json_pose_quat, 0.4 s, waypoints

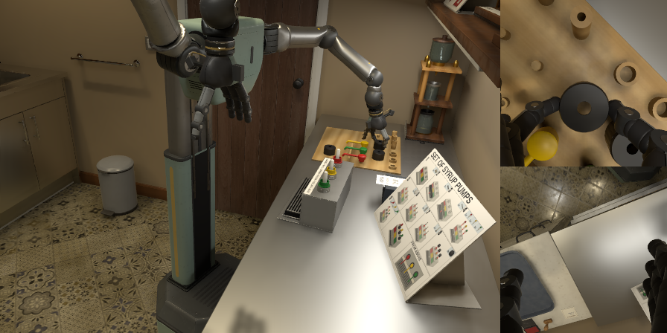R 450 -498 1321, 0 0 -100, 0 100 0, 126, tips 0 -75 145, 23 74 147, 0 74 147, -23 74 147. L 486 627 919, 19 28 -94, 83 -55 0, 46, tips 0 33 145, 23 -88 141, 0 -30 146, -23 -86 141. Base. Camera 974 -1141 1626, -51 74 -44, 82 58 3
{"right": {"position": [0.450, -0.498, 1.321], "rotation": [0.001, 0.000, -1.000, 0.000], "gripper": 0.126, "thumb": [0.000, -0.075, 0.145], "index": [0.023, 0.074, 0.147], "middle": [0.000, 0.074, 0.147], "ring": [-0.023, 0.074, 0.147]}, "left": {"position": [0.486, 0.627, 0.919], "rotation": [0.081, -0.868, -0.466, -0.150], "gripper": 0.046, "thumb": [0.000, 0.033, 0.145], "index": [0.023, -0.088, 0.141], "middle": [0.000, -0.030, 0.146], "ring": [-0.023, -0.086, 0.141]}, "base": [0.000, 0.000, 0.000]}

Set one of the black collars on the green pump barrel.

{"right": {"position": [0.449, -0.498, 1.321], "rotation": [0.001, 0.000, -1.000, -0.001]}, "left": {"position": [0.484, 0.583, 0.988], "rotation": [0.068, -0.903, -0.394, -0.159], "gripper": 0.031, "thumb": [0.000, 0.020, 0.142], "index": [0.023, -0.086, 0.141], "middle": [0.000, -0.011, 0.141], "ring": [-0.023, -0.080, 0.144]}}
